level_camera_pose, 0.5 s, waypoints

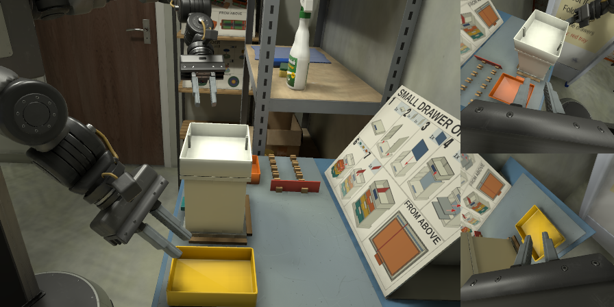R -66 366 398, 69 72 -1, -39 35 -85, 21. L -50 268 792, 14 67 -73, -98 0 -19, 29. Base. Camera 1332, 2 46 89, 100 -4 0
R483591350569572499461535415021 L488567448514567427402500481029 B500500500

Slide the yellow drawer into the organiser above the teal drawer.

R491596342571571501500501400021
